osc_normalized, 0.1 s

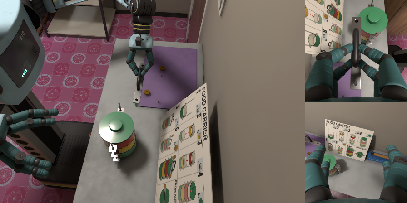R 371 -345 453, 87 17 -46, 25 -96 12, 112, tips 19 -66 131, 19 66 131, -19 66 131, -19 -66 131. L 519 22 277, 0 -61 -80, -100 0 0, 5, tips 18 9 130, 19 -12 130, -19 -11 130, -19 10 130. Base. Camera 616 -524 916, -5 55 -83, 100 10 0

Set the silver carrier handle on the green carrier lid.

[0.000, -0.002, -0.001, 0.000, 0.000, 0.000, -1.00, 0.000, 0.000, 0.000, 0.000, 0.000, 0.000, 0.000, 0.000, 0.000, 0.000, 0.000, 0.000, -0.061, -0.131, 0.004, 0.000, 0.000, 0.000, 1.00, 0.000, 0.000, 0.000, 0.000, 0.000, 0.000, 0.000, 0.000, 0.000, 0.000, 0.000, 0.000, 0.000, 0.000, 0.000]
